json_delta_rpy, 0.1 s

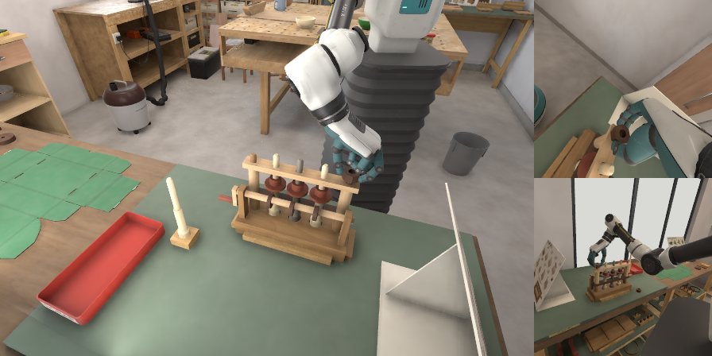R 577 -256 238, 0 0 -100, 30 95 0, 28, tips 17 25 124, 24 68 125, 7 69 125, -10 42 57, -22 41 51. Base. Camera 1037 -430 607, -76 0 -65, -1 100 1

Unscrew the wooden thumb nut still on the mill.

{"arm": {"position": {"x": -0.1, "y": 0.7, "z": -0.3}, "rotation": {"roll": 0.1, "pitch": 0.0, "yaw": -1.2}, "grip": 0.37, "thumb": {"thumb_x": -0.5, "thumb_y": -2.6, "thumb_z": -0.2}, "index": {"index_x": -0.1, "index_y": 1.7, "index_z": -0.2}, "middle": {"middle_x": 0.0, "middle_y": 2.5, "middle_z": 0.0}}}
